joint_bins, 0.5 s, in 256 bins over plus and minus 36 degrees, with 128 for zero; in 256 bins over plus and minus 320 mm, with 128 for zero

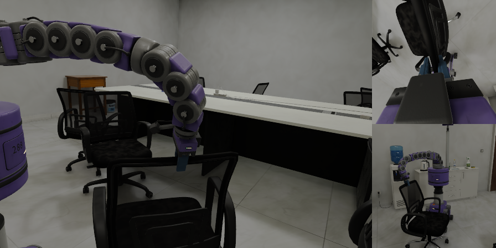R joints 6 27 11 5 14 29 -33, 674 -169 866, -1 34 -94, 3 -94 -34, 22. Torso joints 102. Base. Camera 513 -842 1182, 24 94 -26, 97 -24 5

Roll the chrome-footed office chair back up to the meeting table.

131 109 139 159 107 100 151 0 128 128 128 128
